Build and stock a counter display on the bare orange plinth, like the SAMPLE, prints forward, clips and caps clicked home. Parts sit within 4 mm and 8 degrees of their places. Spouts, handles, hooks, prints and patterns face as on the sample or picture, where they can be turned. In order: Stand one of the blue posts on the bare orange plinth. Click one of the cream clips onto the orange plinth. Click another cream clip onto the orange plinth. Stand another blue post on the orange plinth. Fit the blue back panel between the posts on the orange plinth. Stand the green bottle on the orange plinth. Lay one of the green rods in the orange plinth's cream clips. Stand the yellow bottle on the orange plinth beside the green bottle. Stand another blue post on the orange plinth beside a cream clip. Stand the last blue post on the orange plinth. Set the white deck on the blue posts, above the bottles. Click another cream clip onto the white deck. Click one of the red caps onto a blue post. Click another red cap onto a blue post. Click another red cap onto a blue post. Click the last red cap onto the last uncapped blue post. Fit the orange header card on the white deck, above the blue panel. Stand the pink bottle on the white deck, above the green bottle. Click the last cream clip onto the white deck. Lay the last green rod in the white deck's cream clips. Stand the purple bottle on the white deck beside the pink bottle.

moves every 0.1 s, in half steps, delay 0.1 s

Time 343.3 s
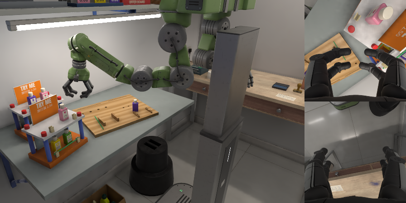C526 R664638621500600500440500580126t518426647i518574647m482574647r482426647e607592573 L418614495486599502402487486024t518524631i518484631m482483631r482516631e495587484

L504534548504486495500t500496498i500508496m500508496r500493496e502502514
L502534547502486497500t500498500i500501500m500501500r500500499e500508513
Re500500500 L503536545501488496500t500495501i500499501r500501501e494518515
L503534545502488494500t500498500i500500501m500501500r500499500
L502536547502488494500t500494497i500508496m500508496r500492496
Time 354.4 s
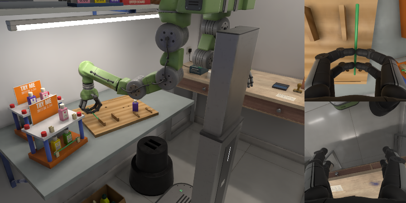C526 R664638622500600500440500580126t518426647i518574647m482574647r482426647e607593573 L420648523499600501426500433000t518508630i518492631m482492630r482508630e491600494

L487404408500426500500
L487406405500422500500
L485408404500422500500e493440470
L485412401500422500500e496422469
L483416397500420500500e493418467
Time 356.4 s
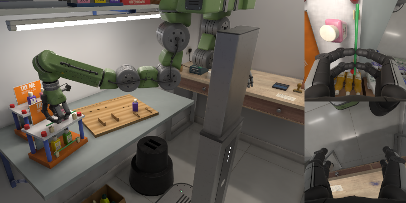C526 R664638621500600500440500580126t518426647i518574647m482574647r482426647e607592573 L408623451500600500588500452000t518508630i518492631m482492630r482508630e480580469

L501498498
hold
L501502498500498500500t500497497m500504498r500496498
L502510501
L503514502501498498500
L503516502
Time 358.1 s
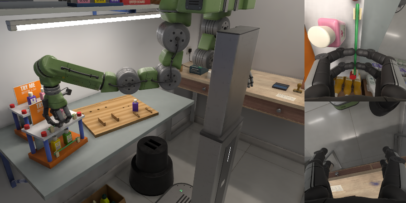C526 R664638621500600500440500580126t518426647i518574647m482574647r482426647e607592573 L408628451501600500589500454002t518510630i518491630m482491630r482509630e480583469

Lt500505500i500494500m500494500r500506500
hold
Lm500497500r500503500
hold
Lt500500501
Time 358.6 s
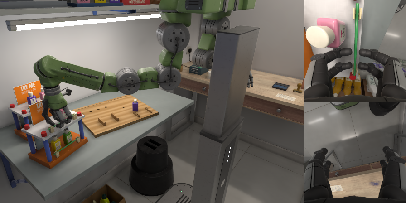C526 R664638621500600500440500580126t518426647i518574647m482574647r482426647e607592573 L408628451501600500589499454014t518515631i518485631m482485630r482515630e480583469

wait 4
L502500501
hold
hold
hold
L501478498
L501458498
L497438498500496500500
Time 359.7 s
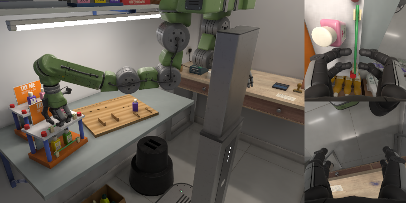C526 R664638621500600500440500580126t518426647i518574647m482574647r482426647e607592573 L408624452501600500589500454014t518515631i518485631m482485630r482515630e480580469

L491432498500494500500
L491438508e489452502
Re502508501 L496454522500498500500e498460509
L504464538500500503500e508474516
L514474554501502506500
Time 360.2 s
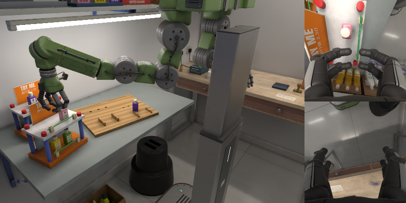C526 R664638621500600500440500580126t518426647i518574647m482574647r482426647e607593573 L406610456500600500590500456014t518515631i518485631m482485630r482515630e479570470

L529480567500504510500
L543494573500504510500
L546508568500504510500
Re500498500 L545522557e547548521
L541540541502500497500e535542517
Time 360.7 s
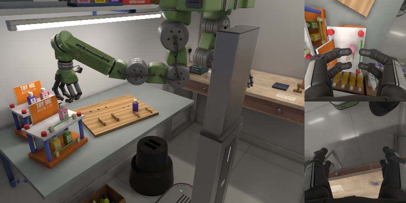C526 R664638622500600500440500580126t518426647i518574647m482574647r482426647e607593573 L416609474491600500588508453014t518515631i518485631m482485630r482515630e492578478

L533554530503500490500
L524554518501500486500
L517546511500500487500
L509528504500500493500
hold
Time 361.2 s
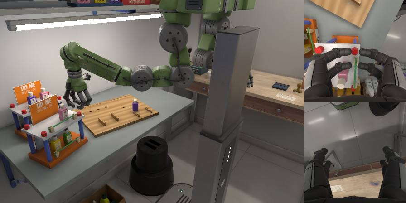C526 R664638621500600500440500580126t518426647i518574647m482574647r482426647e607593573 L422621479500600500589500453014t518515631i518485631m482485630r482515630e495584479

L501500498501500498500
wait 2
Lt500501500
Lt500507506i500493506m500493506r500507506
Lt500522514i500475516m500475516r500525516
Lt500543517i500460517m500460517r500540517
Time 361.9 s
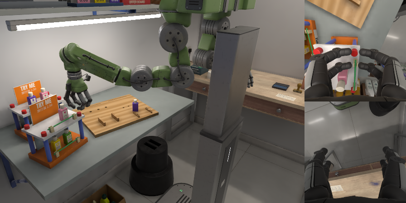C526 R664638621500600500440500580126t518426647i518574647m482574647r482426647e607593573 L422621479501600501589500453021t518519634i518482634m482482633r482518634e495583479

Lt501548510i500453510m500453510r500547510
hold
Lt500520498i500478498m500477498r500523498
hold
Lt500504499
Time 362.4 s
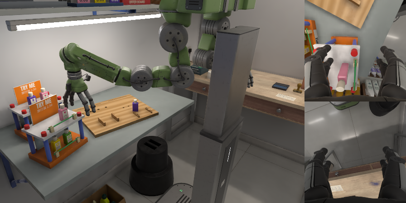C526 R664638621500600500440500580126t518426647i518574647m482574647r482426647e607593573 L422621479501600501589500453126t518572647i518429647m482429647r482571647e495583479

L502498501t500495500i500502500m500503500r500497500
L504496518t500488500i500509500m500510500r500490500
L504494538497500500500t500487500i500512500m500512500r500488500
L504492551496502499500t500490499i500511499m500511499r500489499
L506492555496502499500t500494500i500510500m500511500r500489500
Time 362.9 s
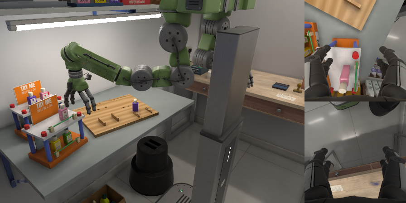C526 R664638621500600500440500580126t518426647i518574647m482574647r482426647e607593573 L423621484500600499588499453109t518562647i518437647m482437647r482563647e495583482

L508492556496502499500t500496500i500511500m500512500r500488500
L509496557496502499500t500496500i500512500m500513500r500488500
L512498557497502500500t500495500i500511500m500512500r500488500
L513502555497502500500t500493500i500511500m500512500r500488500
L517504553497504500500t500492500i500512500m500512500r500488500
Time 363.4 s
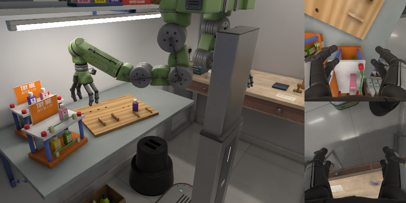C526 R664638622500600500440500580126t518426647i518574647m482574647r482426647e607593573 L425620500501600495587497452085t518554647i518453647m482454647r482546647e495582487

L520506553496504502500t500491500i500512500m500512500r500488500
L521508551498504503500t500491500i500512500m500512500r500488500
L524510551499504502500t500491500i500512500m500512500r500488500
L527514548499504502500t500491500i500511500m500505500r500495500
L529514547498506503500t500489500i500506500m500505500r500495500
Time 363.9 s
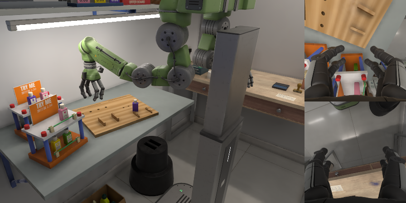C526 R664638622500600500440500580126t518426647i518574647m482574647r482426647e607593573 L430622514499600492586497449055t518540647i518470647m482471647r482529647e498585492

L532514544498506503500t500488500i500504500m500503500r500496500
L536514542498504503500t500498500i500502500r500497500
L538514539498504503500t500496499i500508498m500509498r500491498e522504507
L541514539499506502500t500497500i500501500m500501500r500499500e524500505
L542512537499506502500t500496499i500502499m500502499r500498499e524504505
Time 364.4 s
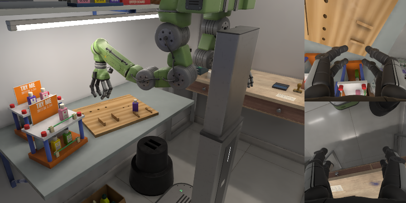C526 R664638622500600500440500580126t518426647i518574647m482574647r482426647e607592573 L439626526495599489583498445036t518530647i518478646m482477646r482523646e504588494

L545514534498504503500t500493499i500505499m500505499r500495499e524508501
L546510532498504503500t500499500i500498501m500499501r500502501
L547510531498504503500t500498500i500497501m500497501r500503501
L548510529499506502500i500495501
L549510528499506502500
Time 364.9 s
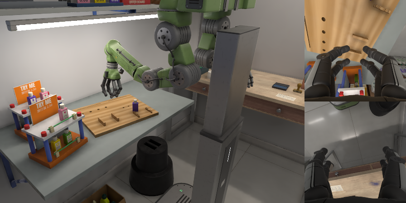C526 R664638622500600500440500580126t518426647i518574647m482574647r482426647e607592573 L451629536492599486581499441032t518525646i518477647m482477646r482523647e511590494

L551510529498504503500
L549508528498504503500
L549508528498504503500
L549510528496504502500
L551512526496504502500e513498502
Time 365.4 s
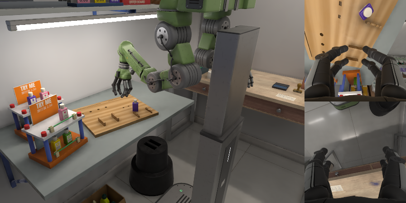C526 R664638622500600500440500580126t518426647i518574647m482574647r482426647e607592573 L465631544488598484578500438033t518525646i518475647m482475647r482525647e516592494

L548512526499504502500e516494499
L548514526499504502500
L545518524498504503500
L531524516
L517524508500502500500e506508499
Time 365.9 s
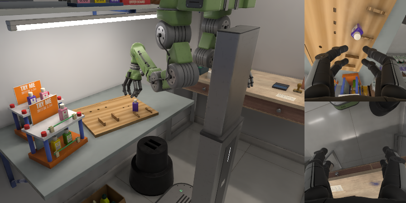C526 R664638622500600500440500580126t518426647i518574647m482574647r482426647e607592573 L477636551484597481576500435033t518525646i518475647m482475647r482525647e519593495

L506516502e502504497
Le501502498
hold
hold
hold
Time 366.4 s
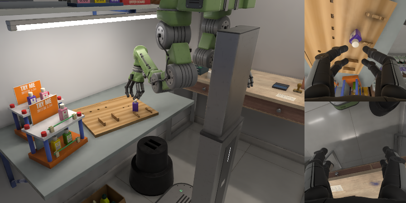C526 R664638622500600500440500580126t518426647i518574647m482574647r482426647e607592573 L478639552484597481576500434033t518525646i518475647m482475647r482525647e519594495

hold
hold
L498500496
hold
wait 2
L500512497502500501500i500501500m500501500r500499500
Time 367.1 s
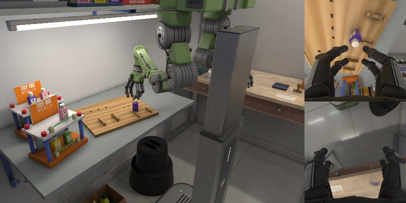C526 R664638622500600500440500580126t518426647i518574647m482574647r482426647e607592573 L478639552485597481576500434033t518525646i518475647m482475647r482525647e519594495

L498524499t500496499i500507498m500506498r500494498
L498530499t500499500i500503500m500502500r500498500
L498528499t500499500i500503499m500503499r500497499
L500518497t500496500i500506499m500506499r500494499
Lt500500501i500501500m500500501r500499500
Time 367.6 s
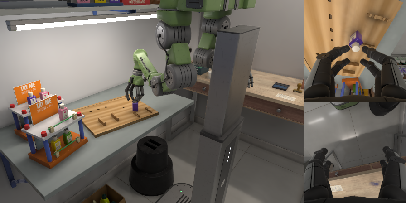C526 R664638622500600500440500580126t518426647i518574647m482574647r482426647e607592573 L478645552484597482576500434028t518523646i518479646m482478646r482521646e519598494

Lt500497499i500505499m500505499r500495499
Lt500501500i500496501m500497501r500503501
Lt500498500i500500501m500501500r500500501
Lt500493501i500502501m500503501r500498501
Lt500491501m500503501
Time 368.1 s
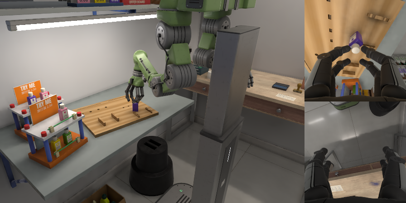C526 R664638622500600500440500580126t518426647i518574647m482574647r482426647e607592573 L478645552484597482576500434021t518519646i518481646m482481646r482519646e519598494

Lt500496500i500505500m500504500r500496500
Li500501500m500505500r500496500
Lt500501499i500500499m500505500r500496500
Lt500498499i500502499m500501500r500499500
Lt500492498i500511497m500507497r500493497
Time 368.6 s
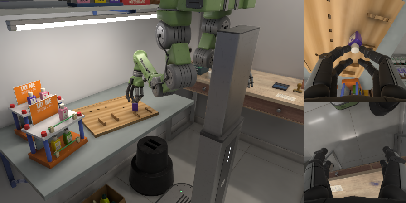C526 R664638622500600500440500580126t518426647i518574647m482574647r482426647e607592573 L478645552484597482576500434017t518516647i518482646m482487647r482513646e519598494

Lt500486495i500519493m500514493r500486493
Lt500484493i500523490m500518491r500482491
hold
Lt500484493i500523490r500488495
hold
hold
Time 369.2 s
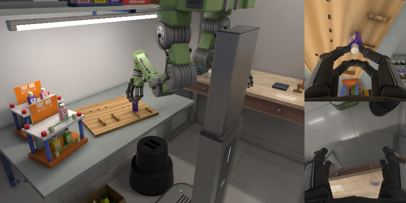C526 R664638622500600500440500580126t518426647i518574647m482574647r482426647e607592573 L478645552484597482576500434013t518513646i518484646m482494643r482506643e519598494

hold
Le499510502
hold
hold
L497488498500502500500
L494474495502504501500
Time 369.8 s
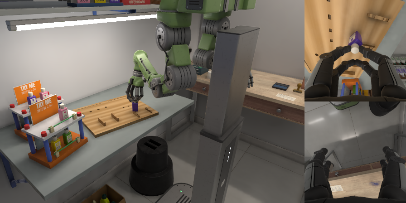C526 R664638622500600500440500580126t518426647i518574647m482574647r482426647e607593573 L478644552484597482575500434013t518514646i518484646m482494643r482506643e519599494

Re500498500 L478464489503512502500e500496493
L459464479508522503500e503500480
L433468466511540508500
L409474451514556515500
L396478439510566523500
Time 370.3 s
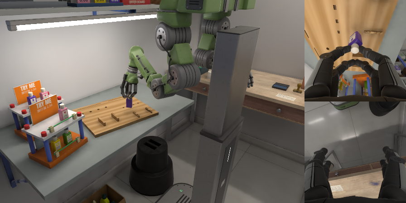C526 R664638622500600500440500580126t518426647i518574647m482574647r482426647e607592573 L464636546475597496553510416013t518514646i518484646m482494643r482506643e520600488

L394478432507570530500
L397474424500570533500
L403468419491566531500
L410460414483562529500
L414452412478558526500
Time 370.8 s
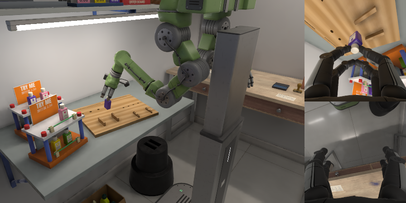C526 R664638621500600500440500580126t518426647i518574647m482574647r482426647e607592573 L437628526455588516490513401013t518514646i518484646m482494643r482506643e525604480

L418444413475554519500
L421440412475550513500
L423436409473548509500e428476508
L426434409471546505500e413468502
L429436408472546501500e409448494
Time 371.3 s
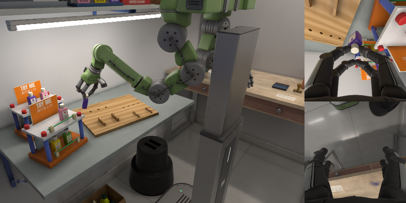C526 R664638621500600500440500580126t518426647i518574647m482574647r482426647e607592573 L416612503453587519446489417013t518514646i518484646m482494643r482506643e510597482

Re500504500 L431436405472546497500
L437438402475546493500
L441440395478548489500e403420466
L453452394485544484500
L465468398491540478500
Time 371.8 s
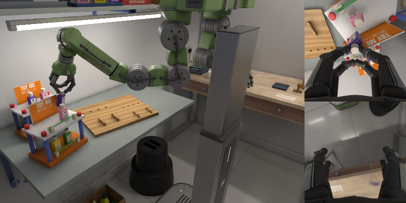C526 R664638622500600500440500580126t518426647i518574647m482574647r482426647e607593573 L400597477469593518416482450013t518514646i518484646m482494643r482506643e485577474

L479488409495534476500
L490506424499526479500
L500526444502518484500
L503542460502512487500
L505550476502506491500
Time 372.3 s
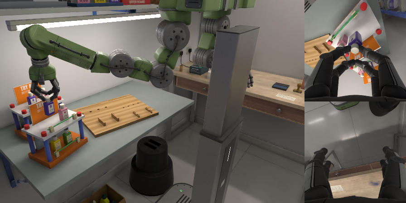C526 R664638621500600500440500580126t518426647i518574647m482574647r482426647e607593573 L397600458492597523405499470013t518514646i518484646m482494643r482506643e473563465

L504550488500502497500
L502536497
hold
hold
hold
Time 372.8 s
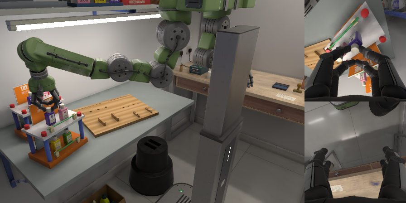C526 R664638621500600500440500580126t518426647i518574647m482574647r482426647e607593573 L398608457493597523404500471013t518514646i518484646m482494643r482506643e473567464

hold
hold
hold
L504498501
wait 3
L500506500
